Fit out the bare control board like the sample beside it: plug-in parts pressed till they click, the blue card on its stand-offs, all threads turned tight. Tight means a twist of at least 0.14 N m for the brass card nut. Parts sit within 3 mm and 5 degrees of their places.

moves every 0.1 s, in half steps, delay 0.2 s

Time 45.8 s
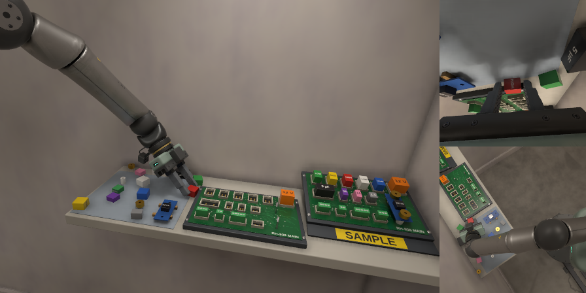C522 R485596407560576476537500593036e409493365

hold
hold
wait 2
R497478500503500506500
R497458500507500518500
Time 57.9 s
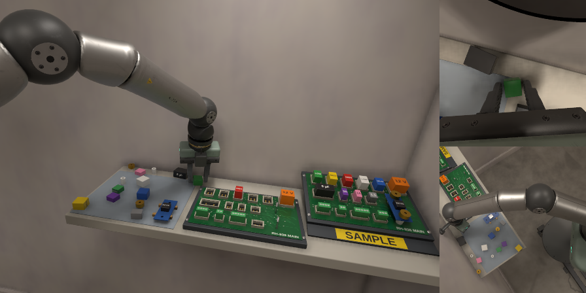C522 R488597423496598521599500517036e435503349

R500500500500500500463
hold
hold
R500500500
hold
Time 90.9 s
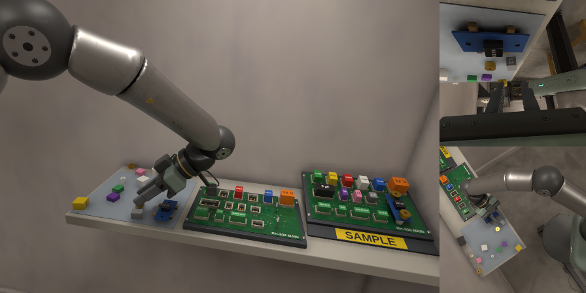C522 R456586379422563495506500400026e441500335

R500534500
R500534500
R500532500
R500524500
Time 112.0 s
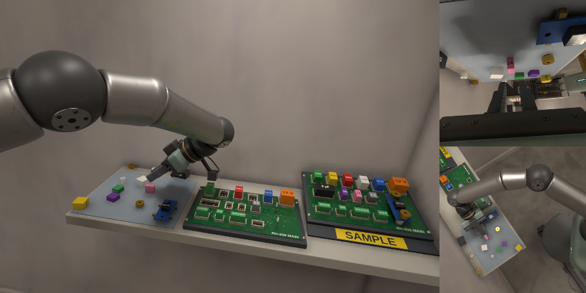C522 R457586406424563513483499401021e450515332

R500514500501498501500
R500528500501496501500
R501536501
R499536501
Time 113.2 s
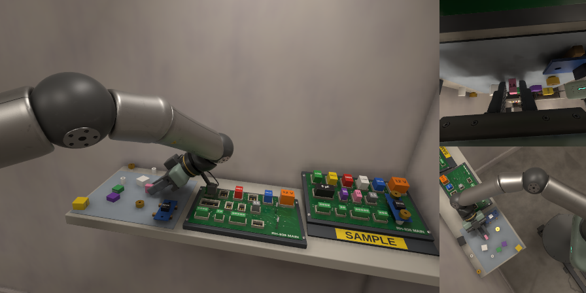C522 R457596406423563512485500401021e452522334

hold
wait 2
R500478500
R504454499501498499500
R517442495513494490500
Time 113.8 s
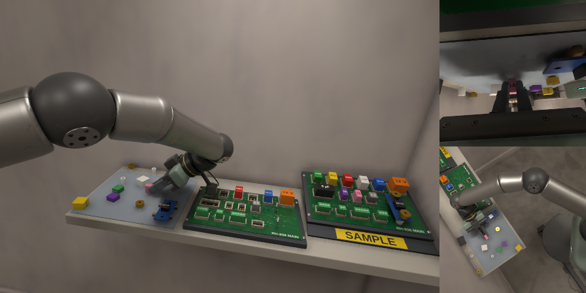C522 R457595406423563512485500401011e452522334

R536446488526488481500
R558464480540478467500
R577486476554470456500e505470439
R585496473556466449500e508476434
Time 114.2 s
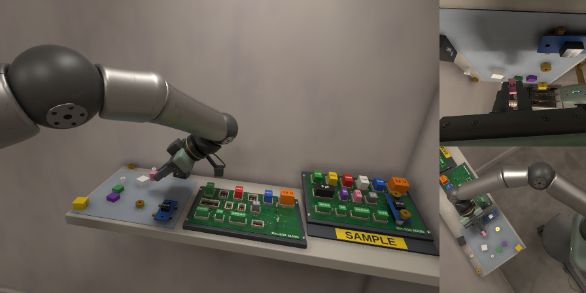C522 R461585405427567515490511401011e450514330

R587498472553464446500e505478434
R584498475548462443500e502480436
R585498473545460440500
R585498473541460438500
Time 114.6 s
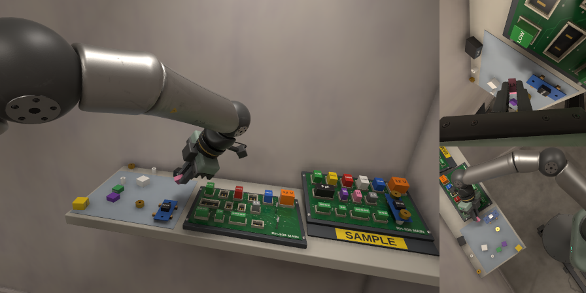C522 R481582399454583532532549419011e452508316

R585498473536460437500
R585498473534458434500
R585500473529458433500
R581504474524462433500
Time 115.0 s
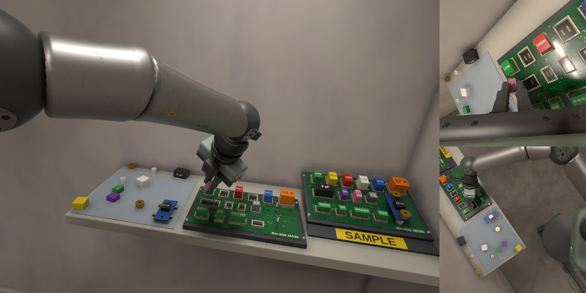C522 R500582393482586548576543451011e452506302

R573512477519466437500
R548522484512478458500
R521530493506490480500e510530479
R506520500e506518492
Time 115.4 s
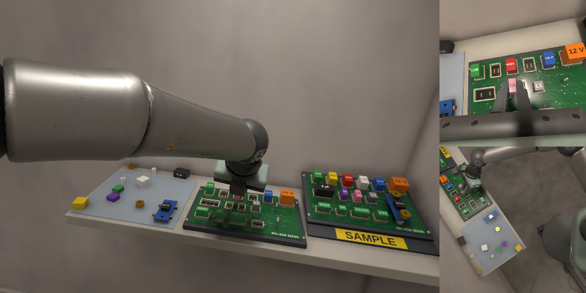C522 R517584387508579561598506480011e453510289

Re501504499
hold
hold
R500510500499500499500
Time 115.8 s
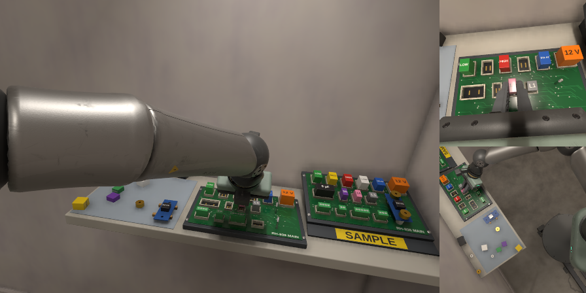C522 R519587387510578562599501483011e455514287

R500522500
R500530500497500500500
R500534500496500501500
R500542500
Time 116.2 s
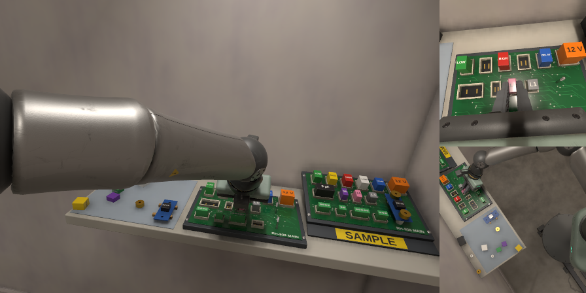C522 R519590387511578562599500483011e455514287

R500544500493500501500
R500542500
hold
hold
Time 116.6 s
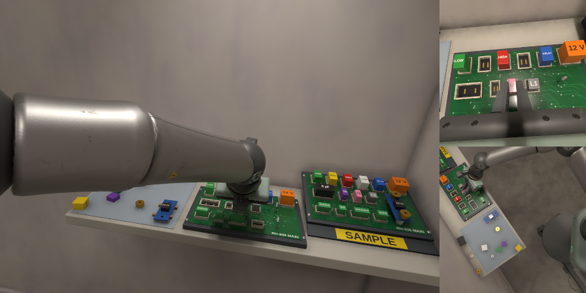C522 R519591387512578561599499483011e455515288

R500520500497500503500
R500502500500500503500
R500498500
hold
hold
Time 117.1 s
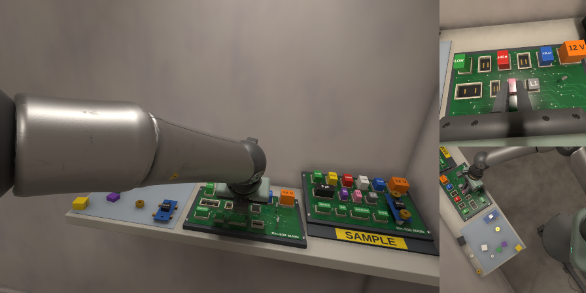C522 R519591387511578562599500483011e455515287

R500498500500500500510
R500498500500500500507
hold
hold
R500488500
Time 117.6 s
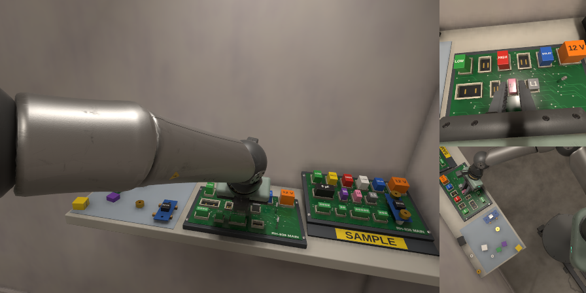C522 R519591387511578562599500483018e455515287

R500466500
R490448504497508503500
R473438512493518510500
R444450526487536521500e457412547
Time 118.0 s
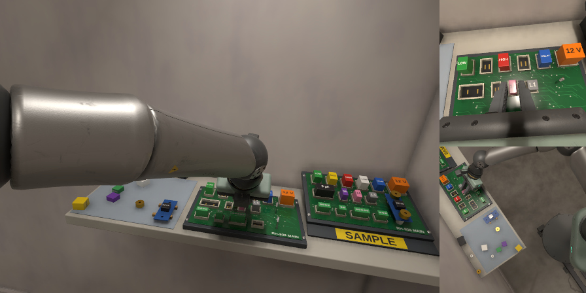C522 R519587387511578561599500483018e454513287

R414480538480558531500e439394584
R397498546475574532518e420390616
R393500548477580528500e407406626
R393500545478584524500e403428624
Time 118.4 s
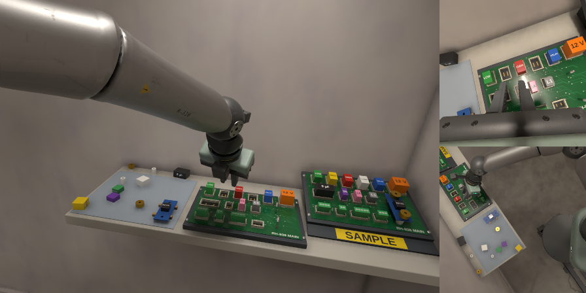C522 R507578392514586550589511456018e445494298

R393500545480586517500e403448619
R395500546481586510500
R393500545483586505500
R392500546484586501500
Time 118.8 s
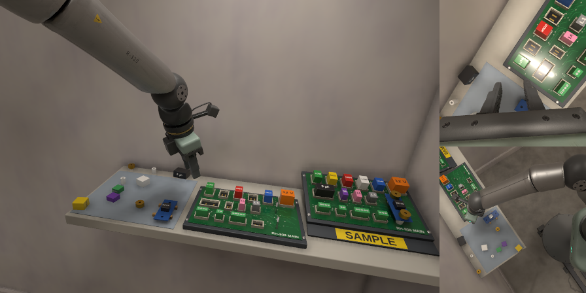C522 R483578402521595523543513410036e424477325

R392502549486588494500
R400512546487580490500
R416528537490564487500
R444538523493544490500
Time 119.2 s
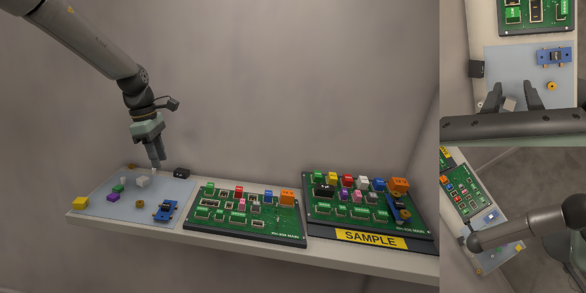C522 R460578412527596495477502403036e405475347

R474540511497520494500
R494530503
R500514500500500500500
hold
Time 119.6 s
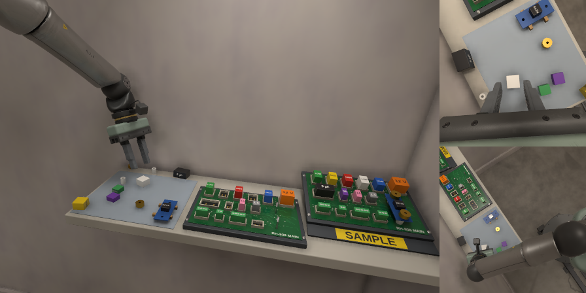C522 R447585418530593480446500416036e398482360

hold
hold
R499514501500502500500e510506502
R499528501e511512506
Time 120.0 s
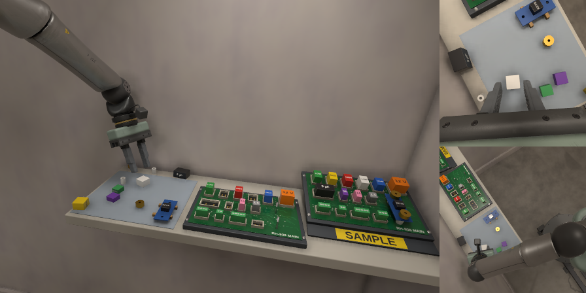C522 R447587418530593480446500416036e398482361

R500534500501502501500
R500534500
R500532500
R500526500
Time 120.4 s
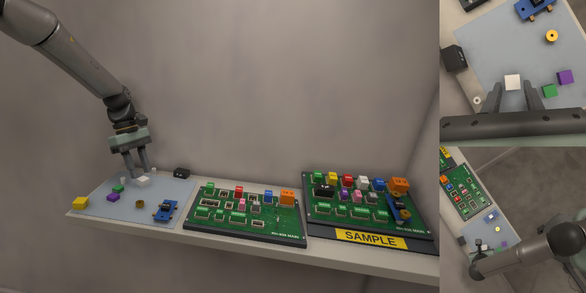C522 R446592418530593480445500417036e400485362

R500512500
hold
R500500500500500500463
hold
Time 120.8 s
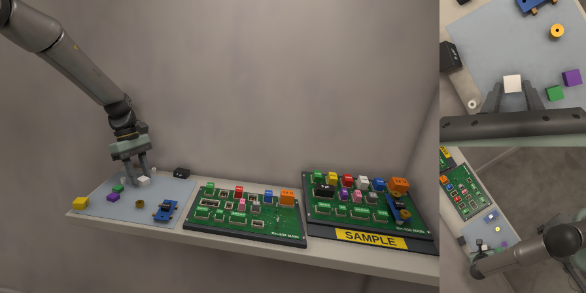C522 R447597418529593480444500417036e401487364

hold
hold
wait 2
R500478500504500507500
R499460499512500519500
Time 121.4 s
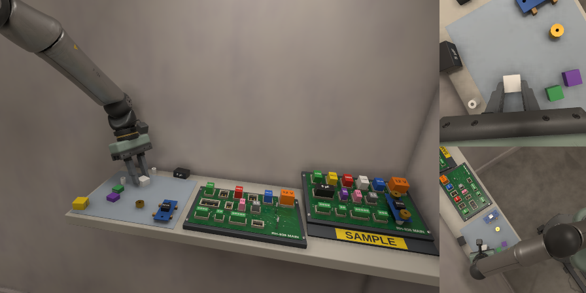C522 R447597418529593480444500417026e401487364

R499464499528500543500
R496480501540500564500
R499488501550500574500
R497492503551500576500
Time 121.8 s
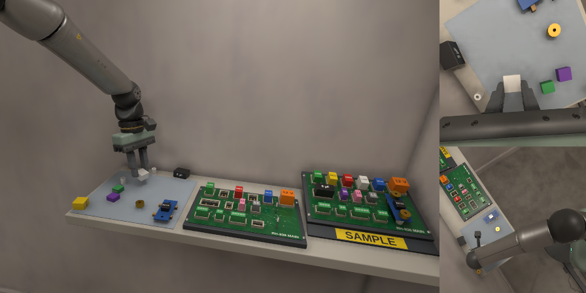C522 R446590418507600494445499417026e407483356

R497494503552500577500e633568405
R496494504552500577500
R497492503551502579500
R499494504550500574500e603638431
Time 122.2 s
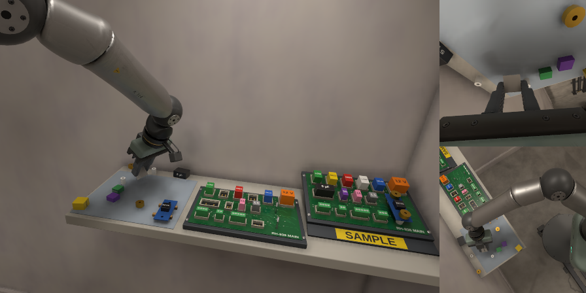C522 R445589418453583530445499416026e433490335

R501506501539500554500
R500518500523502533500
R496516501510500516500
hold
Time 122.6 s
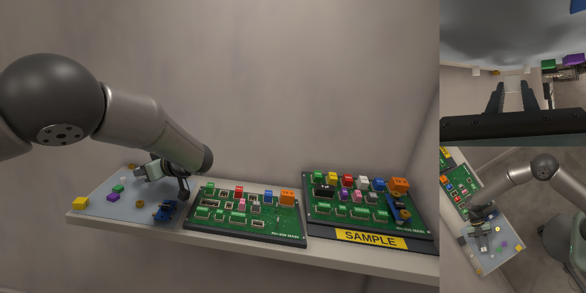C522 R445589419424540550445500416026e454515321

hold
R499516501
R500528500
R500520500
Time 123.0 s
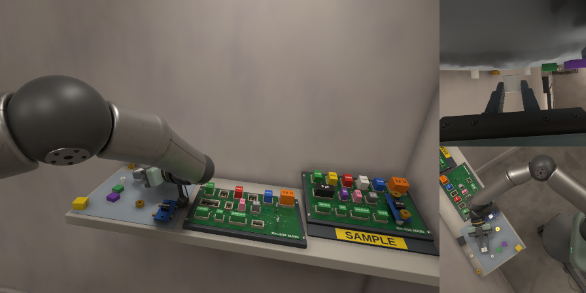C522 R445591419422536551445500416026e456521320

hold
R500502500499500499500
hold
R500502500499500499510
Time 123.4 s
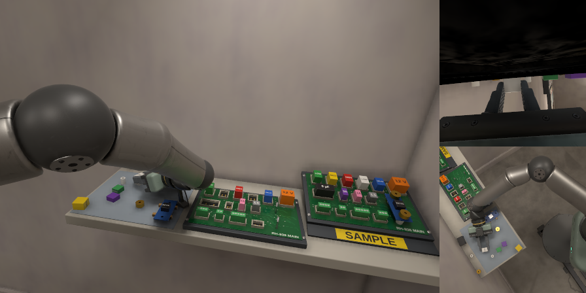C522 R445594419422536551445500416026e457523321

hold
R500502500500500500500
R500500500
R500496500
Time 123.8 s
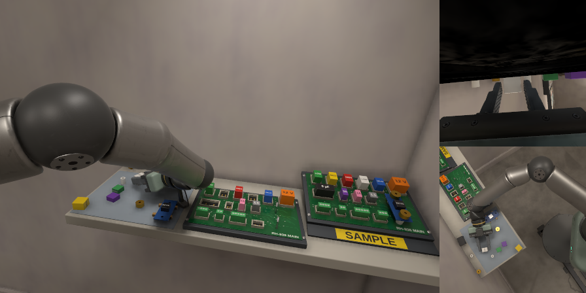C522 R445594419422537551445500416036e456523321

R500478500496500493500
R500464500489500483500
R500468500475500463500
R501480499463500444500
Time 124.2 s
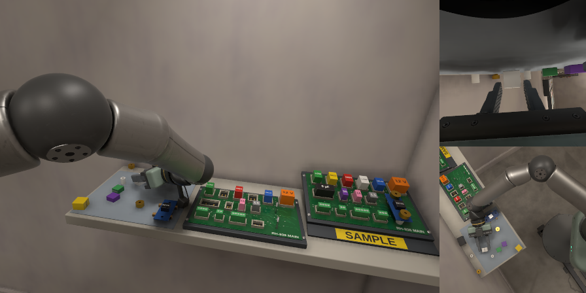C522 R445591419424541550445500416036e456521321

R499490499456500434500
R501498499453500428500e391392569
R503500497453500428500
R503498497453500428500
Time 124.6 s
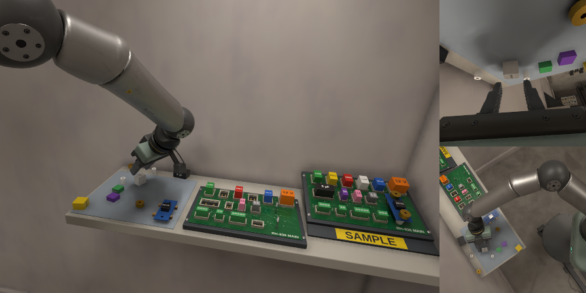C522 R445587419445575536445499417036e440496330

R503498500453500428500
R503500500453500431500
R504500499460500441500
R503500500470500454500
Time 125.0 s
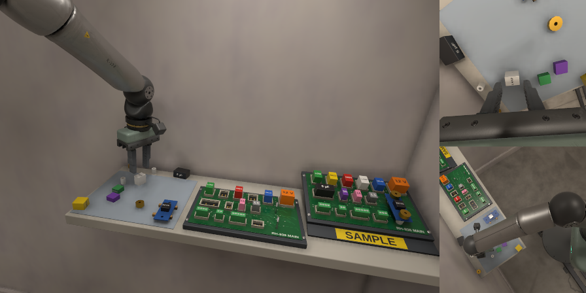C522 R445587418500600499444500417036e414481347

R501500499482500473500
hold
hold
hold
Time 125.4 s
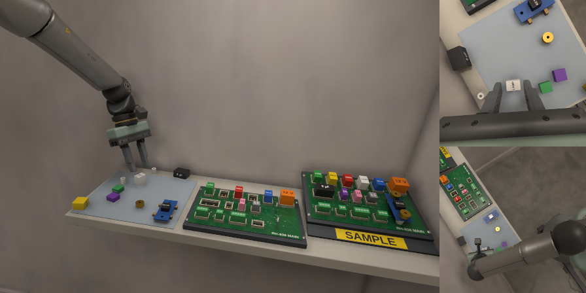C522 R446586418528594481444500417036e399482359

hold
hold
R500518500
R499536501500498500500e510516510
R499542501e511518512
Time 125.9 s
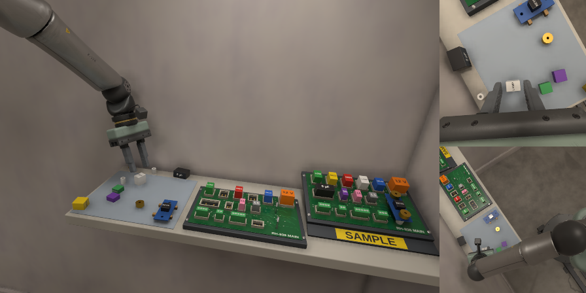C522 R446587418528594481444500417036e399482360

R500536500
R500520500
hold
hold
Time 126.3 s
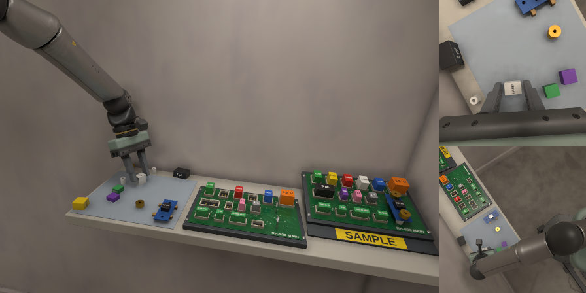C522 R446595418528594481445500416036e401486362

R500500500500500500463
hold
hold
hold
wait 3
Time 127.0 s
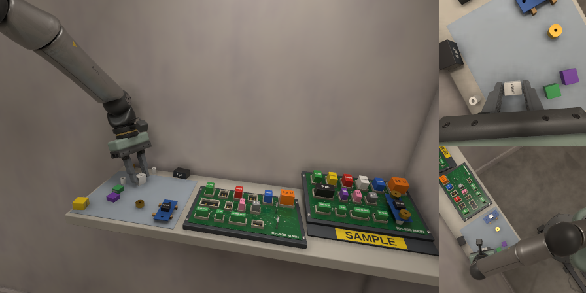C522 R446595418528594481445500416027e401486363

hold
R499478499
R501454499
R504436499
R517434497500498500500
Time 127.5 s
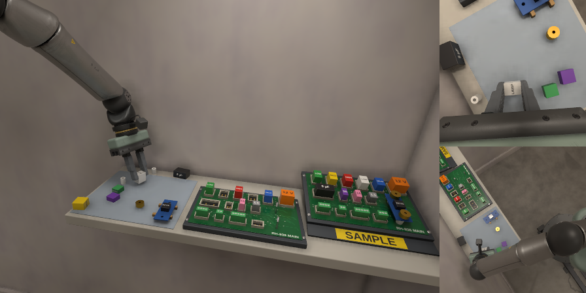C522 R446592418528594481445500416026e401485362

R553452488500492500500
R588476479500488500500
R605492473500486500500
R609498475500484500500
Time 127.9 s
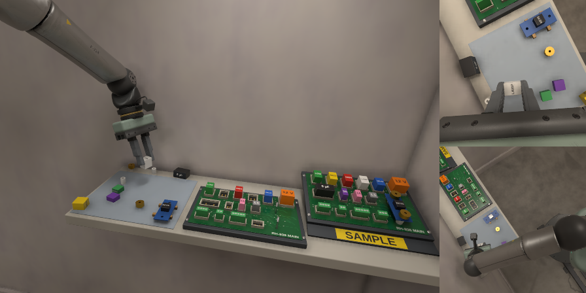C522 R454580416529594482449500414026e401480357

R611500474500484500500
R612500472500484500500e560524478
R611500474500484500500
R611500474501484499500
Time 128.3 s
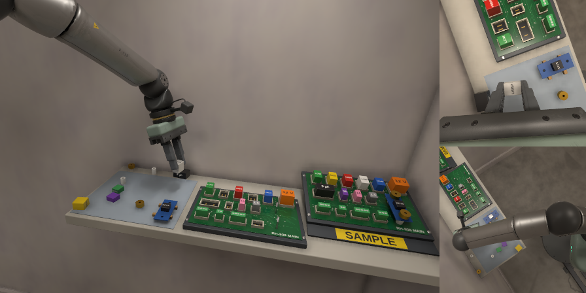C522 R475580411530594485458499409026e411484353

R608500474501484499500
R611500474501484499500
R611502474500484500500
R606504475499484499500
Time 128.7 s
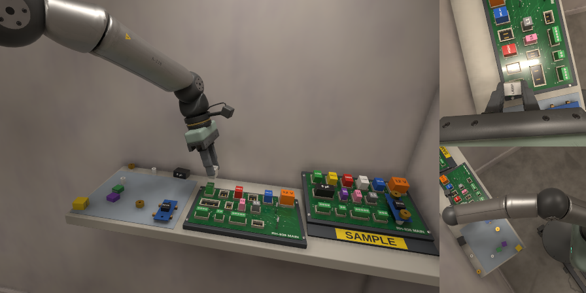C522 R503579404532594490471500404026e425491349

R589516477500488497500
R570532483500490497500
R538538491
R511534497
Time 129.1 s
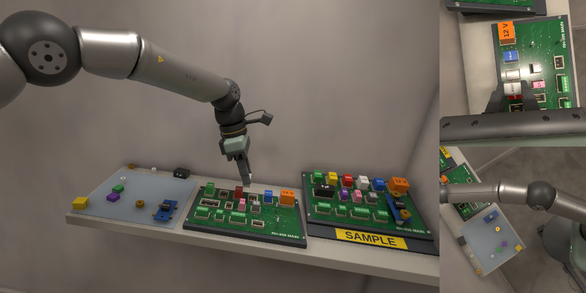C522 R525582399533594493481499402026e437504347

R500518500
hold
R499500501
hold
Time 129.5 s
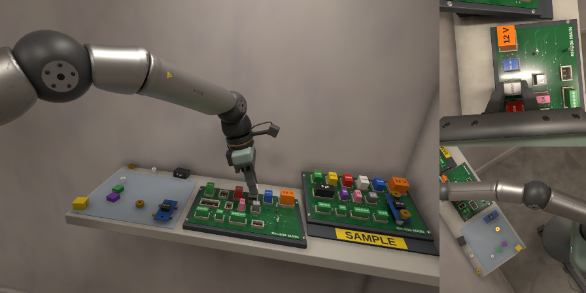C522 R528588398534594494483500402026e440510347

R500502500
R500510500
R500520500
R500530500501500501500
R500536500
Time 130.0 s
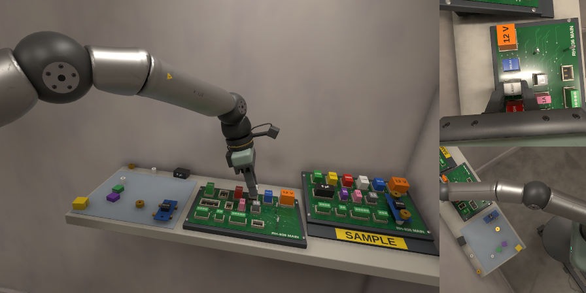C522 R528590398534594494483500402026e440510347

R500544500500498503500
R500548500499498504500
R500544500500500506500
hold
